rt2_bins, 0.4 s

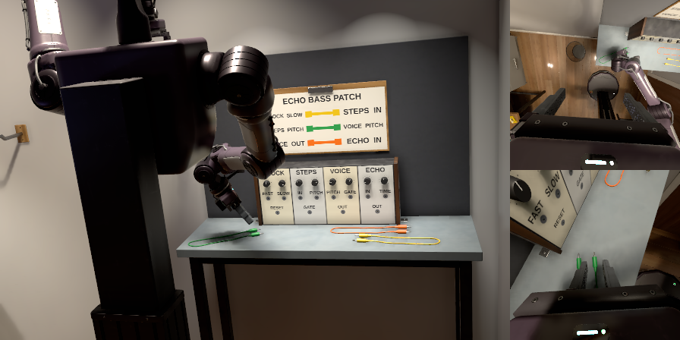R 536 -48 66, 24 -49 -84, -90 -44 0, 28. L 463 174 578, 0 0 -100, 0 -100 0, 110. Base. Camera -1041 -566 640, 93 28 -24, 26 -96 -10

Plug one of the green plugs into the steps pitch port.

0 130 125 114 128 128 128 190 128 128 128 128 128 128 0 128 128 128
